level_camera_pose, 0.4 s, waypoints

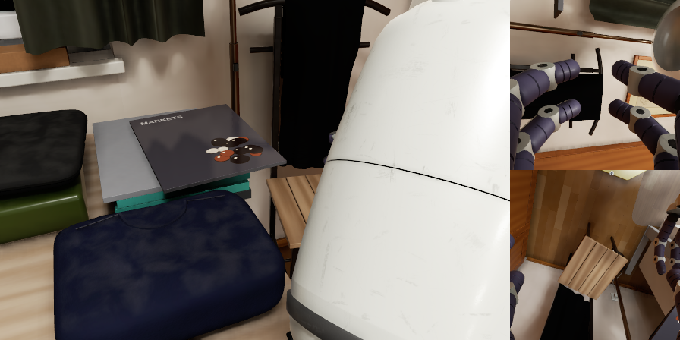R 442 211 777, 0 100 0, -74 0 -67, 202, tips 29 -117 235, 29 116 235, -29 116 235, -29 -116 235. L 183 388 716, -49 -26 83, 1 -96 -29, 39, tips 29 33 234, 29 -32 235, -29 -33 234, -29 32 235. Camera 1238, 0 52 85, 100 0 0
R611553444500600500426500433202t500500500i500500500m500500500r500500500 L546597429451474583501404471039t500500500i500500500m500500500r500500500

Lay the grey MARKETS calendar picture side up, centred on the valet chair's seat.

L521606417420481557516402490039t500500501
